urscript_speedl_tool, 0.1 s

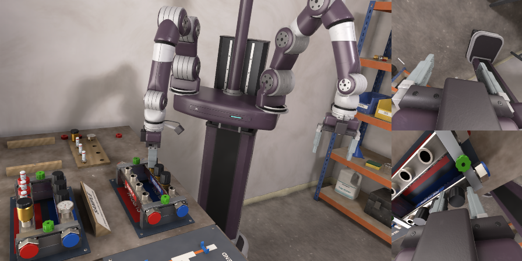R -105 500 949, 0 100 0, -8 0 100, 44. L 482 373 879, 0 100 0, -94 0 35, 94. Base. Camera 600, 4 36 93, 100 -10 0

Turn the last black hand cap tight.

speedl(in_tool([0.004, -0.001, -0.005, 0.01, 0.00, -2.12]), a=5) # right
rq_move(136) # right
speedl(in_tool([0.000, 0.000, 0.000, 0.00, 0.00, 0.00]), a=5) # left
rq_move(0) # left
set_base([0.000, 0.000, 0.00])
